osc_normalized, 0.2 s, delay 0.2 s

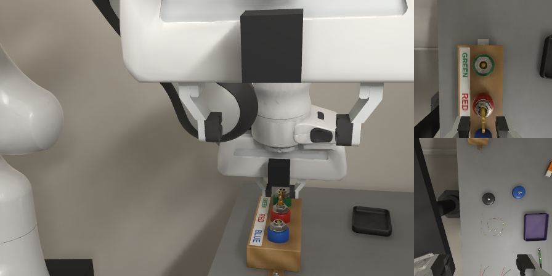R 481 -7 295, 3 14 -99, 98 -18 0, 80. L 535 371 91, 5 25 -97, 98 -17 0, 30. Camera 446 -300 365, -4 96 -26, 100 4 -3

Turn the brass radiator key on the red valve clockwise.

[0.000, 0.000, 0.000, 0.000, 0.000, 0.000, -1.00, -0.001, 0.000, 0.000, 0.000, 0.000, -0.005, 0.40]
